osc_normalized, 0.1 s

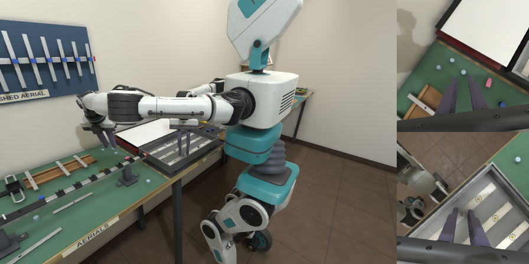R 289 200 840, -13 16 -98, 77 63 0, 24. L 558 416 871, 24 -29 -93, -77 -64 0, 26. Base. Camera -232 754 1306, 56 -71 -42, -78 -63 3

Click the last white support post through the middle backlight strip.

[0.001, -0.003, 0.025, 0.000, 0.000, 0.000, 0.62, 0.000, 0.000, 0.000, 0.000, 0.000, 0.000, 0.60, 0.000, 0.000, 0.000]
